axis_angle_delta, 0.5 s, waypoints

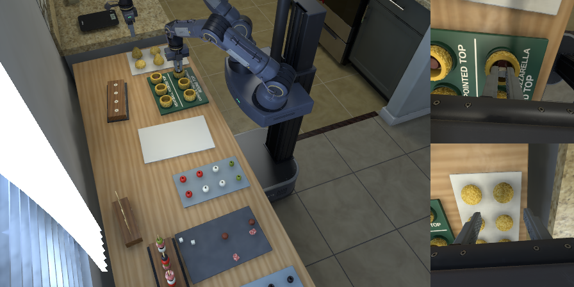R 551 -471 171, 0 0 -100, -1 -100 0, 67. L 386 -224 67, 0 0 -100, -100 1 0, 12. Base. Camera 718 1142 1191, -23 -59 -78, -93 36 0

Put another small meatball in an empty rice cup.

right position: 0.0 0.0 0.0
left position: 0.0 0.0 -0.2; rotation: 0.73 0.65 -0.22 0.1; gripper: 3.3
base: 0.0 0.0 0.0
